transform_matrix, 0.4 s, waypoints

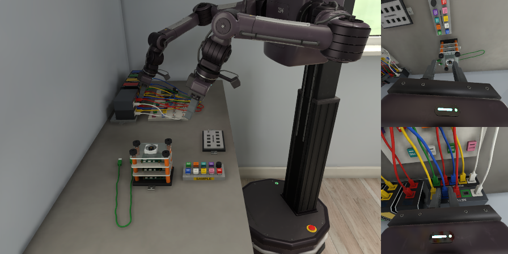R 679 -285 93, 39 -11 -91, 26 96 0, 18. L 555 294 249, 34 -17 -93, 47 88 1, 40. Base. Camera 734 1112 640, -19 -86 -47, -97 22 -3
right matrix: -0.881 0.263 0.394 0.679 0.240 0.965 -0.108 -0.285 -0.408 -0.001 -0.913 0.093; gripper: 0.018
left matrix: -0.816 0.471 0.336 0.555 0.438 0.882 -0.173 0.294 -0.378 0.006 -0.926 0.249; gripper: 0.040
base: 0.000 0.000 0.000

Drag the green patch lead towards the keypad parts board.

right matrix: -0.881 0.255 0.398 0.667 0.232 0.967 -0.104 -0.275 -0.411 0.001 -0.912 0.191
left matrix: -0.816 0.471 0.336 0.555 0.438 0.882 -0.173 0.294 -0.377 0.006 -0.926 0.249
